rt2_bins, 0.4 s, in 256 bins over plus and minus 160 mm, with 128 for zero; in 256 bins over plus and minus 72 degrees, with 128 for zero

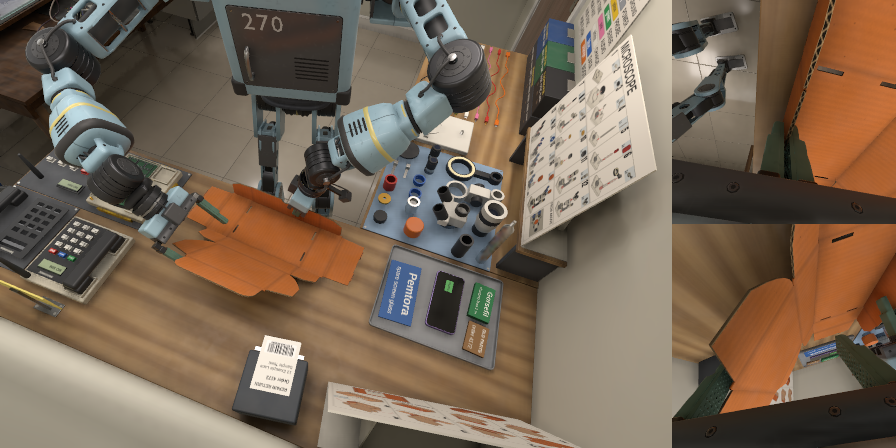R 548 -118 925, 17 68 -71, -94 33 9, 110. L 390 59 843, -6 -28 -96, 94 -33 4, 3. Base. Camera 907 141 1612, -53 2 -85, -7 100 7

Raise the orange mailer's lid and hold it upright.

0 90 144 155 127 115 128 51 128 128 128 128 128 128 242 128 128 128
